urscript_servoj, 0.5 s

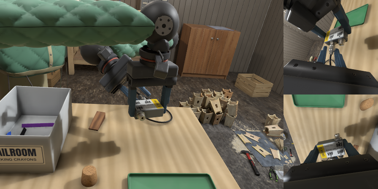R joints 95 24 -88 79 -88 94 82, 912 -42 107, 3 -2 -100, -45 -89 0, 75. L joints 84 27 -86 111 20 -93 -150, 858 -6 106, 89 13 -43, -28 -58 -76, 25. Torso joints 521. Camera 1194 -401 372, -58 68 -44, 72 69 10
servoj([1.6630, 0.4128, -1.5362, 1.3707, -1.5442, 1.6472, 1.4267]) # right
rq_move(82) # right
servoj([1.4631, 0.4774, -1.4994, 1.9349, 0.3531, -1.6147, -2.6105]) # left
rq_move(196) # left
set_torso([0.521])

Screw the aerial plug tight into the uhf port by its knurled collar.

servoj([1.6639, 0.4128, -1.5351, 1.3706, -1.5425, 1.6487, 1.4268]) # right
rq_move(111) # right
servoj([1.4627, 0.4757, -1.4991, 1.9338, 0.3574, -1.6189, -2.6165]) # left
rq_move(238) # left
